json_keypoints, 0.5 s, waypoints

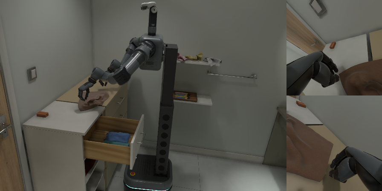R 470 -146 1019, 0 1 -100, 99 12 0, 6, tips 17 36 124, 24 58 125, 6 58 124, -14 58 121. L 522 248 1045, 1 0 -100, -78 -62 -1, 6, tips 17 -36 124, 25 -58 125, 6 -58 124, -14 -58 121. Base. Camera -30 1776 1735, 6 -92 -38, -99 -9 5
{"right": {"points": [469.8, -146.1, 1139.3, 456.7, -147.1, 1019.4, 482.3, -143.9, 1019.3], "thumb": [17.1, 35.7, 123.5], "index": [24.5, 58.1, 124.8], "middle": [5.6, 58.0, 124.2], "ring": [-13.6, 57.9, 120.6]}, "left": {"points": [520.3, 248.9, 1165.5, 511.4, 240.4, 1045.4, 531.9, 256.6, 1045.5], "thumb": [16.9, -35.7, 123.5], "index": [24.5, -58.3, 124.7], "middle": [5.6, -58.3, 124.3], "ring": [-13.6, -58.3, 120.9]}, "base": [0.0, 0.0, 0.000]}

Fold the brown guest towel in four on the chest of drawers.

{"right": {"points": [492.9, -135.2, 1147.9, 462.8, -138.3, 1028.0, 522.2, -130.9, 1027.8], "thumb": [17.2, 16.8, 123.5], "index": [26.2, 76.7, 124.8], "middle": [5.6, 76.7, 124.1], "ring": [-14.8, 74.1, 120.6]}, "left": {"points": [520.2, 248.6, 1159.9, 498.0, 229.5, 1039.7, 545.3, 266.9, 1040.1], "thumb": [16.9, -16.6, 123.6], "index": [25.8, -76.9, 124.7], "middle": [5.6, -76.5, 124.3], "ring": [-14.9, -72.9, 120.9]}, "base": [-0.7, 0.0, -0.001]}
